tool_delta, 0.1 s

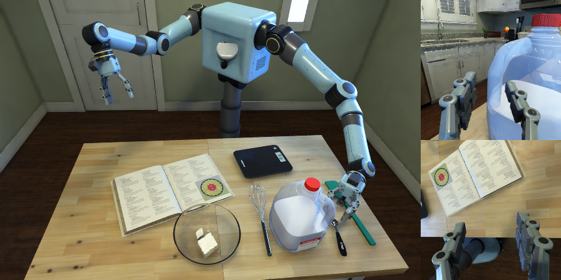R -318 507 837, 27 90 -33, -96 28 -3, 70. L 390 647 467, -66 -1 -75, -75 2 66, 43. Camera 804, 2 64 77, 100 -3 0

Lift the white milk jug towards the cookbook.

R500500500500500500500 L496498518494498499500
